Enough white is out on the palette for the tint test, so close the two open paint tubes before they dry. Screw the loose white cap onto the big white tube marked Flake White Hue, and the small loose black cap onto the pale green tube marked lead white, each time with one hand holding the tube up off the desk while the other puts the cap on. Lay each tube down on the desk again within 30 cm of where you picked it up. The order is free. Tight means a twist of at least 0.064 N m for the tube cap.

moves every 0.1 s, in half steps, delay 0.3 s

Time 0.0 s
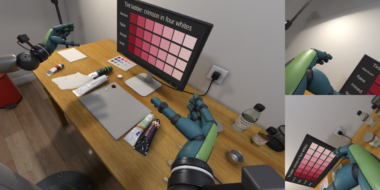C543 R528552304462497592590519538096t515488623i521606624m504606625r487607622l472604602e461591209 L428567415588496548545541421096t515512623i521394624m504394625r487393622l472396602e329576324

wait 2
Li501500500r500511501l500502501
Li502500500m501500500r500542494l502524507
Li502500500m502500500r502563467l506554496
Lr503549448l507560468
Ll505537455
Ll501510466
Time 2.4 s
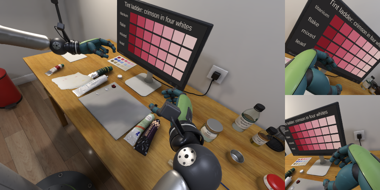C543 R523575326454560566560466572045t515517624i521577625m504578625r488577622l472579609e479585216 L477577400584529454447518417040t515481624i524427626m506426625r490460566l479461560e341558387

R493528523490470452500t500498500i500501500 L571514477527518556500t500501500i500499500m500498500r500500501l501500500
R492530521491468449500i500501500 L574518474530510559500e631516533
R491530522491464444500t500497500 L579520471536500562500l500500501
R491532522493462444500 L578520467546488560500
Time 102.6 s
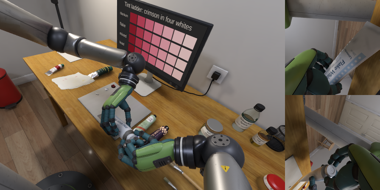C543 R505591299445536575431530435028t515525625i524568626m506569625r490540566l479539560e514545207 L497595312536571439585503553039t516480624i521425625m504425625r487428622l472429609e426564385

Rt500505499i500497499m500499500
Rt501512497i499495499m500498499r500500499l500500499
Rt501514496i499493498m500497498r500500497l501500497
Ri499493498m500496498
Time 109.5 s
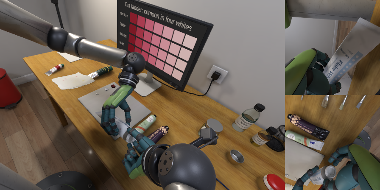C543 R505591299447534577521594473040t515519624i524574626m506574625r490541565l478540558e511530187 L497595312536571439585502553035t515477624i520428625m505427625r487428621l472429609e426564385

R504496494 L476502551501496502500
R505496493 L465504575502490504500
R505496493 L460504588500482504500
R505498493 L456504590501474506500e415484549
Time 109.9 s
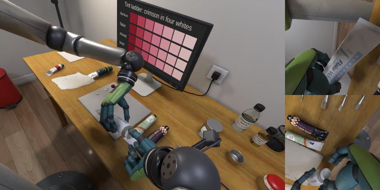C543 R506590298447534578521594473040t515519624i524574626m506574625r490540566l478539560e510529186 L494596319536571440584503554035t515477624i520428625m505427625r487428621l472429609e422563388

R506496490 L456504590502466508500e408478548
R506496488 L455506588502462508500e404476541
R506496488 L455508588503460510500e404472535
R506496490 L457510587503458510500e407468529
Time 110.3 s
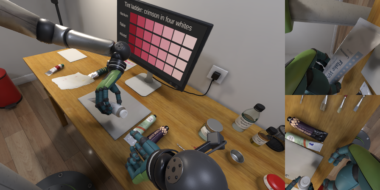C543 R508590296447534578521594473040t515519624i524574626m506574625r490540566l478539560e510529185 L485597338544573448572505569035t515477624i520428625m505427625r487428621l472429609e403560398

R507494488 L457510587503456510500e410462525
R508494485 L458512584503454512500t498481495i500506499m499506498r502505499e415458521
R508494485 L459512582503454512500e419456516
R510494484 L461514576504454509500e427454510
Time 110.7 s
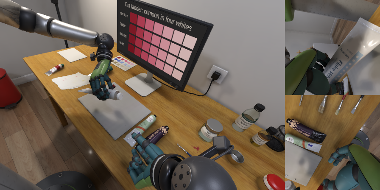C543 R509589294447534577521594473040t515519624i524574626m506574625r490540566l478539560e509528183 L477599356552577462550508586035t515477624i520428625m505427625r487428621l472429609e388555404

R511492481 L464516573504454509500e435452509
R510492480 L467516569503452510500
R510492480 L468516564503452510500
R512492479 L470518559503454510500
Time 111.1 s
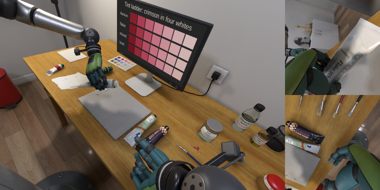C543 R511587291447534578521594473040t515519624i524574626m506574625r490540566l478539560e508527181 L469602374555582483516509598035t515477624i520428625m504427625r488427621l472429609e370546407

R513490476 L474520552503454512500
R512490479 L479522548503454512500
R514492478 L479522543504454509500
R512492479 L481522540504454509500
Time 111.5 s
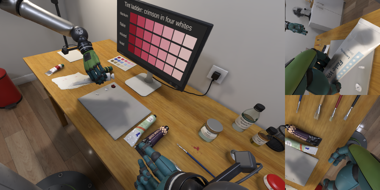C543 R513586286447534578521594473040t515519624i524574626m506574625r490540566l478539560e506525177 L462607388551586504480508598035t515477624i520428625m504427625r488427621l472429609e359536408

R512492479 L482528537503456510500
R510492480 L482534537502464508500
R507494483 L484532532502476504500
R506496488 L491524522501488502500
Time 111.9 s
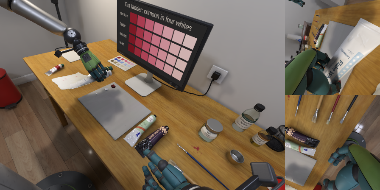C543 R516583281447534578521594473040t515519624i524574626m506574625r490540566l478539560e503523173 L457614400538590524444502583035t515477624i520428625m504427625r488427621l472429609e354529408

R505498493 L495514509
L497506504
Lt499481494r500505499
hold
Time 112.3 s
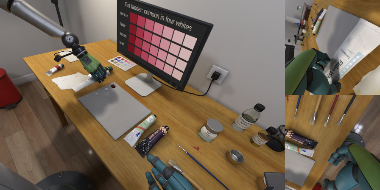C543 R518582278447534578521594473040t515519624i524574626m506574625r490540566l478539560e502522172 L455619405533590528434500575035t515477624i520428625m504427625r488427621l472429609e354530408

hold
hold
hold
R498498501
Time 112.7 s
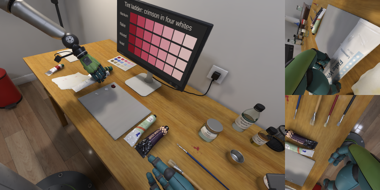C543 R518582278447534578521594473040t515519624i524574626m506574625r490540566l478539560e502522172 L455620405533590528434500576035t515477624i520428625m504427625r487428621l472429609e354530408

hold
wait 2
L497508504
L496518506
L496524506
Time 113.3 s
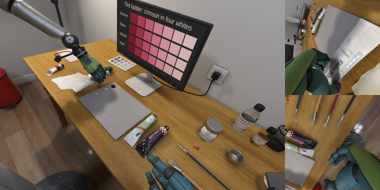C543 R518582278447534578521594473040t515519624i524574626m506574625r490540566l478539560e502522172 L455620405533590528434500576035t515477623i520428625m504427625r487428621l472429609e354530408

L496524506t500481495
L497518504
L498512501
L500506500
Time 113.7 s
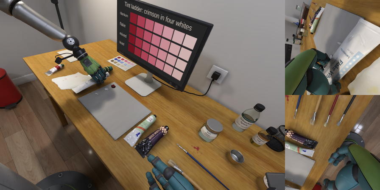C543 R518582278447534578521594473040t515519624i524574626m506574625r490540566l478539560e502522172 L454624406533590528434500576035t515477623i520428625m504427625r487428621l472429609e355534407

hold
hold
Lt499490498i500503500m500503499r500502500
Lt501500500i500501500m500501500r500501500
